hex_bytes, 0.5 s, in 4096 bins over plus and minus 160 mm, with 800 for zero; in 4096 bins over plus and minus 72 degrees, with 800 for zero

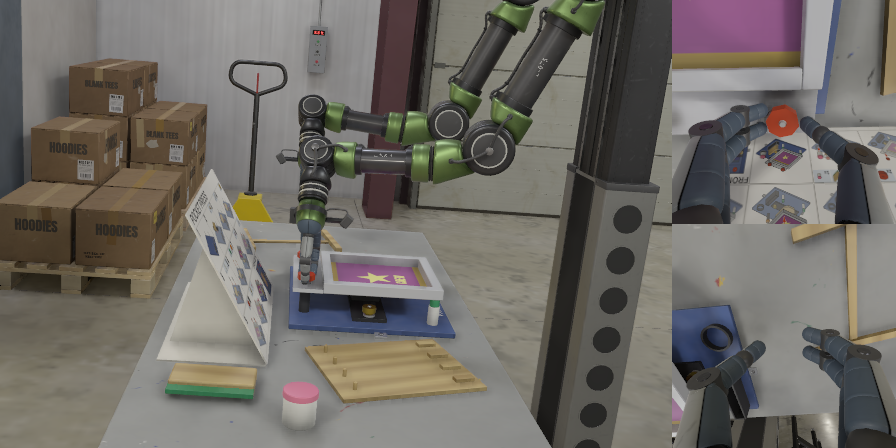R -38 445 1944, 0 100 0, -5 0 100, 40, tips 0 -29 145, 12 28 147, -12 28 146. L -20 491 1529, 0 100 0, -6 0 -100, 35, tips 0 26 145, 12 -26 146, -12 -26 146. Base. Camera 587, 2 24 97, 100 -8 0

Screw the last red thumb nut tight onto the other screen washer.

801804801800800800ADF8008008008008008008008008007EC7FD80C8008039A1BF68008218018007F38008007EF801800800800
